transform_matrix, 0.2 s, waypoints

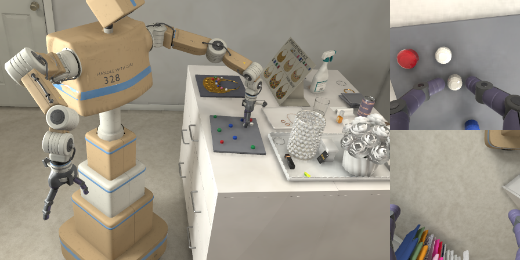R 405 -525 176, 0 0 -100, 0 100 0, 126, tips 0 -74 146, 0 74 147. L 460 508 28, 0 0 -100, 60 -80 0, 24, tips 0 20 146, 0 -20 146. Base. Camera 1188 -994 1071, -47 68 -56, 78 62 9
right matrix: -1.000 0.000 -0.003 0.405 0.000 1.000 0.002 -0.525 0.003 0.002 -1.000 0.176; gripper: 0.126; thumb: 0.000 -0.074 0.146; index: 0.000 0.074 0.147
left matrix: 0.803 0.595 -0.001 0.460 0.595 -0.803 -0.002 0.508 -0.002 0.001 -1.000 0.028; gripper: 0.024; thumb: 0.000 0.020 0.146; index: 0.000 -0.020 0.146
base: 0.000 0.000 0.000

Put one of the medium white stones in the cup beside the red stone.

left matrix: 0.803 0.595 -0.001 0.460 0.595 -0.803 -0.002 0.509 -0.002 0.000 -1.000 0.027; gripper: 0.016; thumb: 0.000 0.016 0.146; index: 0.000 -0.016 0.146
